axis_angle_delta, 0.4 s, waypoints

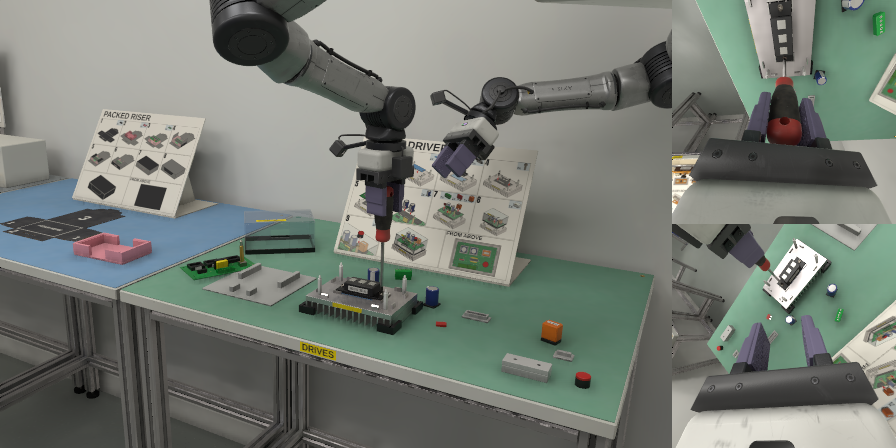R 428 -24 1107, -6 72 -69, 96 -14 -23, 42. L 387 150 1059, -2 0 -100, 26 -97 -1, 33. Base. Camera -542 782 1349, 83 -48 -28, -49 -87 1

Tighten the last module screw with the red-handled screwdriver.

right position: 0.0 0.0 0.0
left position: 0.0 0.1 -0.3; rotation: 0.00 -0.01 -1.00 54.4; gripper: 2.0
base: 0.0 0.0 0.0
